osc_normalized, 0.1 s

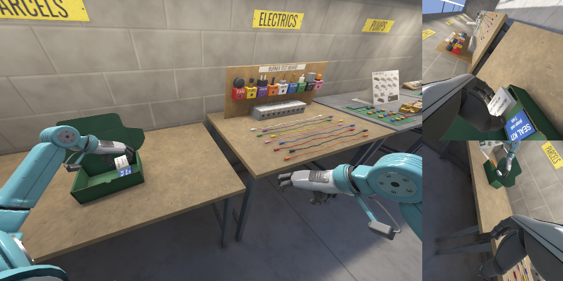R 516 -86 173, 30 -4 -95, 13 99 0, 69, tips 15 5 125, 21 89 125, 4 88 125. L 400 579 135, 15 26 -95, -88 47 -1, 40, tips 15 -18 124, 21 -73 125, 4 -74 125. Base. Head 26 35. Camera 167 39 552, 74 36 -57, 44 -90 0

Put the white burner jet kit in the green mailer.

[0.000, 0.000, 0.000, 0.000, 0.000, 0.000, -0.43, 0.000, 0.000, 0.000, 0.000, 0.000, 0.000, 0.000, 0.000, 0.000, -0.069, 0.133, -0.005, -0.001, -0.002, -0.049, 0.47, 0.000, 0.000, 0.000, 0.000, 0.000, 0.000, 0.000, 0.000, 0.000, 0.000, 0.000, 0.000, 0.000, 0.000]
